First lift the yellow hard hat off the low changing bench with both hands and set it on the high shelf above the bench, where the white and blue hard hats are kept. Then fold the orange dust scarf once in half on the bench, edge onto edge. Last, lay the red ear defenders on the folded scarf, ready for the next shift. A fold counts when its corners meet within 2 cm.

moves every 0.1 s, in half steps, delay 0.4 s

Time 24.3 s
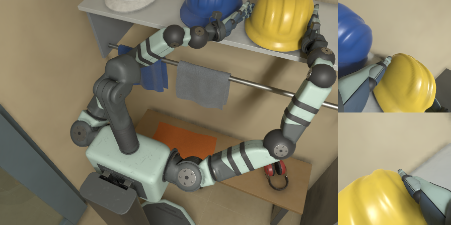C553 R593639451441501581581504559024t545587562i522618584m504629585r487621583e569684360 L562639447597503478478495403025t547413562i522380581m504371586r485378581e450669435

R471502518t496502500
Rr498503499
Rt495501500r499501501 L513500469m495509508
R481502514i500500499 L504500476
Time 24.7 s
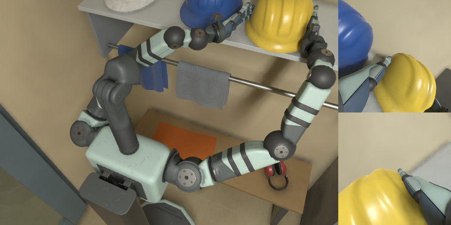C553 R593641451441501580580504559024t547587562i522618584m504629585r486619582e570685360 L562640448597502478478495403025t547413562i522380581m504371585r486377580e450670437

R490502509t498500501r500499502 L490500483
R498502504t501499502r500501500 L481500488m495509508e488518534
R503500499498500499500t498501501i501503496r500501500 L476498490m495505505r505524516
R508500497498506499500t500499501r501499501 L476494475502512494500m497501502r503518512
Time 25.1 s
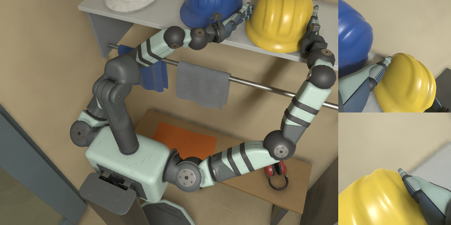C553 R593641451440501580580504560023t545588561i522619584m504629585r484622581e569684360 L562640448597503478478495403025t547413562i522380581m505371585r486377580e450670437

R513500495498512499500t498500500r501499501 L470488457507510494500m501495497r502512507
R520500489501518498500t498500500e506510500 L454484439513510490500m504493494r502506504
R521496481503520497500t500500501 L434484431518510488500m504495495r500502501
R503490456509516493500t501501500 L417486450522512483500m503498498r496484489
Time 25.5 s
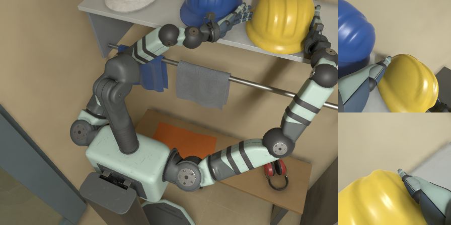C553 R595641451440502580580505560023t546587562i522617585m504629585r484623581e569683361 L558641448596502473473494404021t547413562i522380581m500379593r489392594e447672442

R473480430519506491500 L411488473526514480500m501500499r496482486
R459476411525500487500t501500500 L411494495528518479500r496483486
R455478407526498485500 L414496503529520478500m500500499r498491491e430554564
R452486408522496483500 L418498509527520477500m500497496e433560556
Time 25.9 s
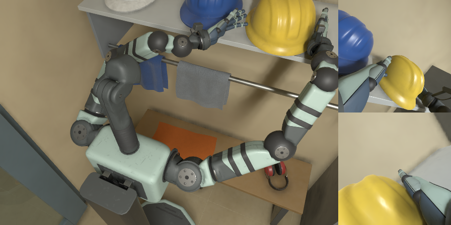C553 R600641449450502587587503550024t545587563i522618585m504629585r485621582e570685359 L548638436595498468468506406024t547413562i522380581m503373588r490399599e440672447

R449496411520494483500 L419496511526518479500e434560548
R444506416515490480500 L417498512526518480500
R437516417512488477500 L412502513527518481500
R435526423508486475500 L404510516531518483500
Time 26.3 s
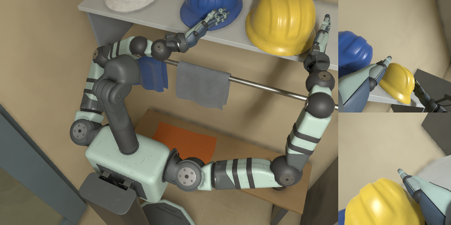C553 R592636431451492587587486548023t546587563i522618585m504629585r485622582e574696345 L531636434589492455459530414023t547413562i522380581m504375591r486379583e425678459

R433532428505484474500 L397518522531514487500
R432536434503482473500 L396530525531510494500
R431542438501482472500 L398540526530504500500
R431548451498480475500 L406550528528500505500
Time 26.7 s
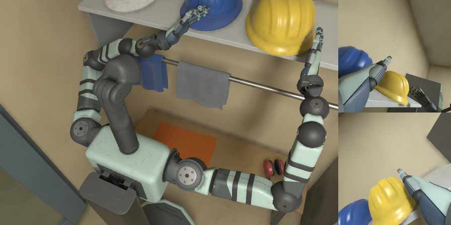C553 R581638413444491582580468551024t546587563i522618585m504629585r485622582e572707329 L513637437582490443455552427023t547413562i522380581m504374589r485379582e410690468

R431552462493478475500 L412558528526494511500
R436558482487478475500 L414562529524492515500
R439562500483478478500 L416564530523490516500
R443562517480478481500 L415564531523488516500
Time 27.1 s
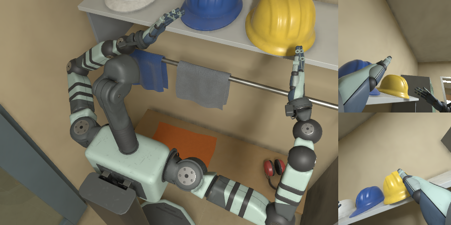C553 R567647400434501575566453559024t546587563i522618585m504629585r485622582e567717316 L492644442578501438454568443023t547413562i522380581m504374589r485379582e389700469

R449562528477478482500 L415566531523488516500
R454562537475480483500 L416564530523490516500
R454562541474480485500 L418564528523490516500
R455564544474480485500 L418564528525488517500
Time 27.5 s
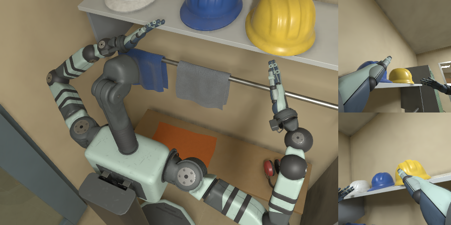C553 R554660397424519563547450572024t546587563i522618585m504629585r485622582e564722311 L475658448581520445450572452023t547413562i522380581m504374589r485379582e367706461

R455564544474480485500 L418564528525488517500
R455562544476482485500 L417564528523490516500
R455562544476482485500 L418564528523490516500
R457564545474480485500 L418566528523488516500
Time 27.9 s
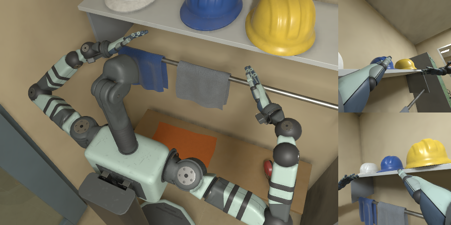C553 R544674404420538545530460587024t546587563i522618585m504629585r485622582e566719314 L458672455582538457445573460023t547413562i522380581m504374589r485379582e350711446

R457562545474480485500 L419566527523488516500
R455564544476482485500 L419564527523488516500
R455564544476482485500 L421564527523490516500e480492435
R455564544474482485500 L421566527523490516500
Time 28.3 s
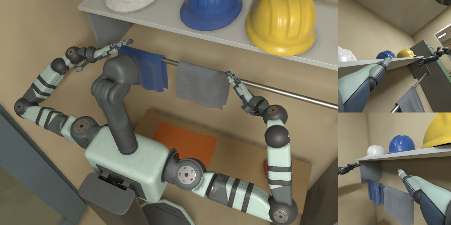C553 R535688414420554526513474596024t546587563i522618585m504629585r485622582e570714322 L440687462579554472439573468023t547413562i522380581m504374589r485379582e339713430

R455564544474482485500e511472592 L421566527523488516500
R457570545477480484500e508480595 L421566527523488516500
R458576543479480483500 L424570526523488516500
R464582539485482479500 L437580526520486519500
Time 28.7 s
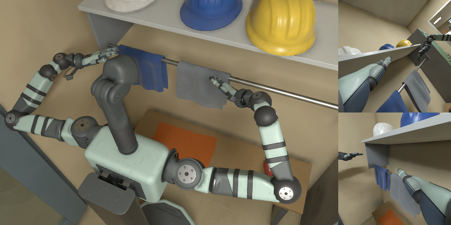C553 R526702423424565503498492600024t546587563i522618585m504629585r485622582e574707335 L423701468574567489433570475023t547413562i522380581m504374589r485379582e334714415

R472588531490486476500 L453588524517484522500
R482592523497488477500 L475594518510482524500
R491596516504488476500 L499600513502482525500
R501598509511490474500e501524522 L523602508496480524500
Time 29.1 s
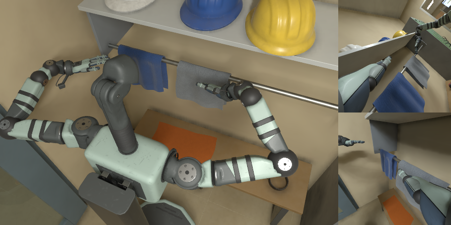C553 R517718432434572481484510598024t546587563i522618585m504629585r485622582e576702354 L407716475566575507427565480023t547413562i522380581m504374589r485379582e333711403

R508598506515492474500 L539602506492480523500
R513598501519494475500 L549598503489480521500
R514598497522494474500 L551596502489480521500
R512596497524494475500 L551596502489480521500
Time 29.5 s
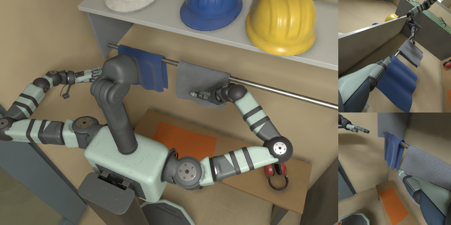C553 R514738437450583475477515596024t546587563i522618585m504629585r485622582e575702365 L402738480550585518420553473023t547413562i522380581m504374589r485379582e333707399

R514596497524492475500 L551596502487480521500
R514598497522494474500 L551598502486480522500
R514598497522494474500 L550596504487480521500
R514594497521494476500e501554487 L548592505489480521500
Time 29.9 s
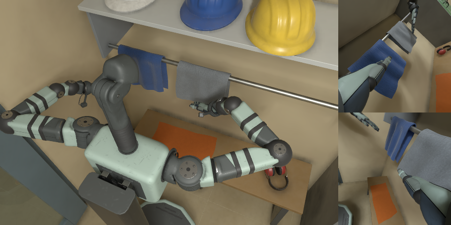C553 R517759438467593485474507596024t546587563i522618585m504629585r485622582e576708366 L411759481534593517418537457023t547413562i522380581m504374589r485379582e334707407

R512584498520494478500 L544586503490482519500
R508564497516496483500 L534566501492486514500
R506542496511498489500 L524544499496490509500
R503520497505500493500 L512520498498496506500
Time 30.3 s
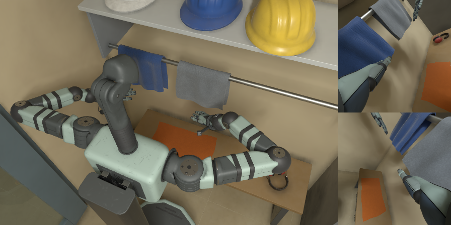C553 R520780439486599499470497595024t546587563i522618585m504629585r485622582e576716364 L422780482517598510421520443023t547413562i522380581m504374589r485379582e337713424

L503506497
hold
hold
hold
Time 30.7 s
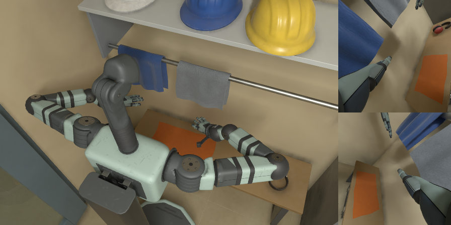C553 R523793439496600508467491594024t546587563i522618585m504629585r485622582e576725361 L428793482507600506425509435023t547413562i522380581m504374589r485379582e344721438

Lt507505503i499503504m500498497
Lt518525516i498509510m500507505r500504504
Lt513550531i496522518m500521512r502510510
Lt487571538i496523517m500528513r503522516
Lt455574528i497522513m500526509r504525515
